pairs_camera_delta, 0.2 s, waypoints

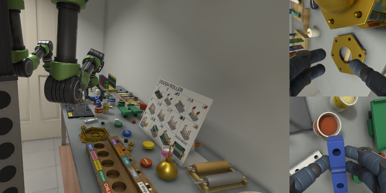R -259 15 1108, 22 80 56, 91 -38 19, 15, tips 0 -16 145, 12 16 147, -12 16 147. L -580 -137 1435, 51 63 59, -64 73 -22, 31, tips 0 25 145, 12 -24 146, -12 -24 146. Base. Camera 456, 10 -96 -26

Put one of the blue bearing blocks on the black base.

R: position x=-65 y=-44 z=+20 rotation rx=-7.0 ry=+45.3 rz=+31.8 grip=-14 thumb thumb_x=+0 thumb_y=+7 thumb_z=-2 index index_x=+0 index_y=-7 index_z=-2 middle middle_x=+0 middle_y=-7 middle_z=-2 | L: position x=+0 y=+0 z=-1 rotation rx=-0.1 ry=-0.1 rz=+0.1 grip=+1 thumb thumb_x=+0 thumb_y=+1 thumb_z=+0 index index_x=+0 index_y=+0 index_z=+0 middle middle_x=+0 middle_y=+0 middle_z=+0 | base forward=+0 left=+0 turn_left=+0.0
